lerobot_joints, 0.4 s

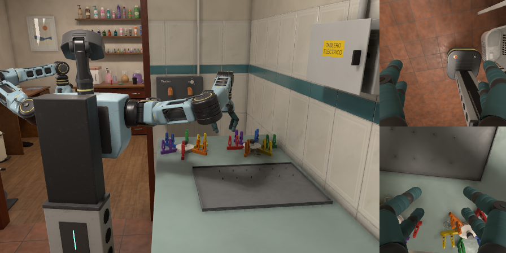R joints 73 125 -60 114 -74 100 65, 237 -539 197, 1 0 -100, -31 95 0, 59, tips 19 -38 131, 19 37 130, -19 38 131, -19 -38 131. L joints 140 65 -120 113 114 -97 134, 407 283 225, 0 0 -100, 0 -100 0, 112, tips 19 66 131, 19 -66 131, -19 -66 131, -19 66 131. Torso joints 702. Base. Camera -1050 -517 582, 95 10 -28, 10 -100 -1
{"right_j1.pos": 73.1, "right_j2.pos": 125.2, "right_j3.pos": -59.8, "right_j4.pos": 113.9, "right_j5.pos": -74.3, "right_j6.pos": 100.1, "right_j7.pos": 64.8, "right_grip.pos": 53, "right_thumb_x.pos": 18.5, "right_thumb_y.pos": -38.1, "right_thumb_z.pos": 130.7, "right_index_x.pos": 18.6, "right_index_y.pos": 37.2, "right_index_z.pos": 130.5, "right_middle_x.pos": -18.6, "right_middle_y.pos": 37.6, "right_middle_z.pos": 130.9, "right_ring_x.pos": -18.6, "right_ring_y.pos": -37.9, "right_ring_z.pos": 131.1, "left_j1.pos": 139.6, "left_j2.pos": 64.7, "left_j3.pos": -120.3, "left_j4.pos": 112.6, "left_j5.pos": 114.0, "left_j6.pos": -97.0, "left_j7.pos": 133.9, "left_grip.pos": 100, "left_thumb_x.pos": 18.6, "left_thumb_y.pos": 66.1, "left_thumb_z.pos": 131.0, "left_index_x.pos": 18.6, "left_index_y.pos": -66.1, "left_index_z.pos": 131.0, "left_middle_x.pos": -18.6, "left_middle_y.pos": -66.1, "left_middle_z.pos": 131.0, "left_ring_x.pos": -18.6, "left_ring_y.pos": 66.1, "left_ring_z.pos": 131.0, "t1.pos": 702.5, "forward.pos": 0.0, "left.pos": 0.0, "turn_left.pos": 0.0}

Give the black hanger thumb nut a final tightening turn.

{"done": true}
